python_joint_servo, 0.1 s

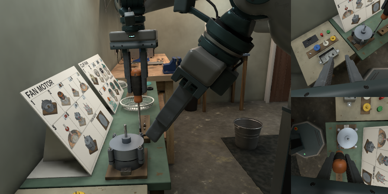R joints 80 24 -90 111 -100 89 18, 521 -47 235, 0 0 -100, 93 -36 0, 32. L joints 15 35 -13 135 -131 95 4, 520 221 229, 45 -36 -82, -62 -78 0, 35. Torso joints 911. Base. Camera 603 569 403, -16 -94 -30, -98 18 -5
right.servo_j([1.399, 0.415, -1.578, 1.940, -1.747, 1.556, 0.319])
right.gripper.move(0.032)
left.servo_j([0.253, 0.619, -0.218, 2.356, -2.294, 1.664, 0.076])
left.gripper.move(0.035)
torso.move(0.911)
base.move(0.000, 0.000, 0.000)

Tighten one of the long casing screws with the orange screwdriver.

right.servo_j([1.439, 0.415, -1.621, 1.941, -1.722, 1.520, -0.311])
right.gripper.move(0.022)
left.servo_j([0.252, 0.620, -0.217, 2.358, -2.294, 1.664, 0.077])
